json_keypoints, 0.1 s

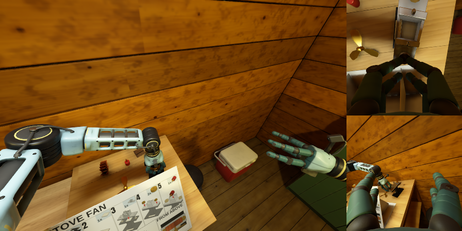R 437 -329 370, 60 80 -7, 73 -58 -37, 112, tips 19 -66 131, 19 66 131, -19 66 131, -19 -66 131. L 445 114 131, 0 0 -100, 40 -92 0, 6, tips 19 12 131, 19 -10 130, -19 -11 131, -19 11 131. Base. Camera 136 4 713, 78 5 -62, 7 -100 0
{"right": {"points": [365.1, -424.7, 378.2, 388.5, -290.8, 394.2, 484.7, -366.6, 345.8], "thumb": [18.6, -65.8, 131.2], "index": [18.6, 65.7, 131.2], "middle": [-18.6, 65.7, 131.2], "ring": [-18.6, -65.7, 131.2]}, "left": {"points": [445.0, 113.1, 251.0, 450.1, 101.8, 131.0, 440.0, 125.2, 131.1], "thumb": [18.6, 11.5, 130.7], "index": [18.6, -10.2, 130.1], "middle": [-18.6, -10.9, 131.1], "ring": [-18.6, 10.9, 131.2]}, "base": [0.0, 0.0, 0.000]}

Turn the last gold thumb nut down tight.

{"right": {"points": [366.2, -424.4, 378.0, 389.6, -290.4, 393.9, 485.8, -366.3, 345.5]}, "left": {"points": [445.1, 126.2, 247.7, 441.5, 112.9, 127.7, 448.5, 138.4, 127.6], "thumb": [18.6, 11.4, 130.6], "index": [18.6, -11.6, 131.5], "middle": [-18.6, -11.2, 130.7], "ring": [-18.6, 11.1, 130.8]}, "base": [0.1, 0.1, 0.000]}
